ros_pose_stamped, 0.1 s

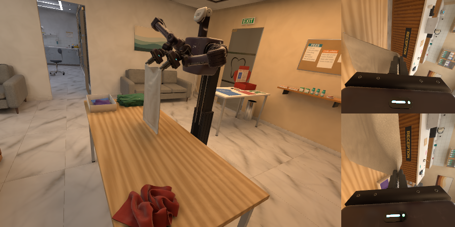R 449 -124 1303, 79 0 -62, 62 0 79, 4. L 450 131 1303, 79 0 -62, 62 0 79, 4. Base. Camera 957 1106 1423, -50 -79 -36, -86 49 11
right_pose: {position: {x: 0.4489, y: -0.1235, z: 1.3028}, orientation: {x: 0.634, y: 0.638, z: 0.310, w: 0.309}}
right_gripper: {position: 0.0038}
left_pose: {position: {x: 0.4502, y: 0.1308, z: 1.3029}, orientation: {x: 0.635, y: 0.636, z: 0.312, w: 0.309}}
left_gripper: {position: 0.0038}
base: {forward: 0.0000, left: 0.0000, turn_left: 0.000}

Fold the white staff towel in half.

right_pose: {position: {x: 0.4488, y: -0.1236, z: 1.3030}, orientation: {x: 0.634, y: 0.637, z: 0.311, w: 0.309}}
right_gripper: {position: 0.0000}
left_pose: {position: {x: 0.4502, y: 0.1308, z: 1.3031}, orientation: {x: 0.635, y: 0.635, z: 0.313, w: 0.309}}
left_gripper: {position: 0.0011}
